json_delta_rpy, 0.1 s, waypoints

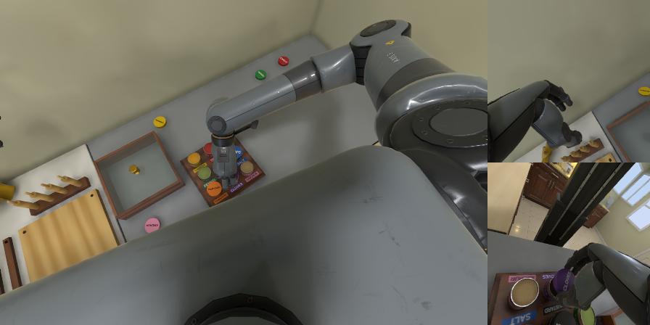R 312 -64 99, -2 1 -100, -91 41 2, 44, tips 16 15 123, 26 76 125, 6 76 125, -13 42 56. L 514 383 370, 1 -1 -100, -98 -19 -1, 53, tips 17 -12 124, 27 -81 125, 6 -81 125, -13 -41 66. Base. Head -23 69. Camera 102 -22 749, 33 -14 -93, -39 -92 0

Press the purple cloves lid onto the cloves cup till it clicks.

{"right": {"position": {"x": 0.4, "y": 1.1, "z": 0.7}, "rotation": {"roll": 0.1, "pitch": 0.2, "yaw": -0.5}, "grip": 0.31, "thumb": {"thumb_x": 1.4, "thumb_y": 14.3, "thumb_z": -1.9}, "index": {"index_x": -0.9, "index_y": -6.2, "index_z": -0.8}, "middle": {"middle_x": 0.0, "middle_y": -6.0, "middle_z": -1.2}, "ring": {"ring_x": 0.1, "ring_y": 0.0, "ring_z": -0.1}}, "left": {"position": {"x": -0.7, "y": 0.5, "z": -0.5}, "thumb": {"thumb_x": -0.1, "thumb_y": -0.3, "thumb_z": 0.0}, "index": {"index_x": 0.5, "index_y": 0.4, "index_z": 0.0}, "middle": {"middle_x": 0.0, "middle_y": 0.7, "middle_z": -0.1}, "ring": {"ring_x": -0.2, "ring_y": 0.0, "ring_z": 0.1}}, "head": {"pan": -0.1, "tilt": -0.2}}
